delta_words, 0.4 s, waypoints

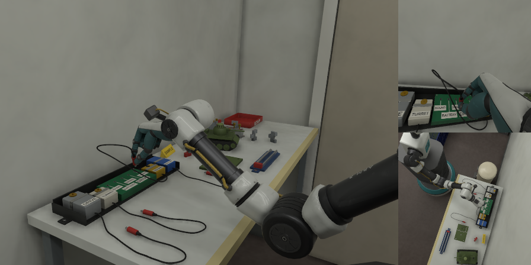R -160 298 785, -46 89 4, -52 -31 79, 0, tips 15 37 124, 16 58 125, 6 45 63, -10 43 56, -22 42 51. Base. Camera 406, 1 27 96, 100 -3 0

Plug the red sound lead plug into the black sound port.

R left 50 down 19 near 1 tipnear 19 cw 18 tipleft 4 open 1t502512496i502489496r500500500l500500500
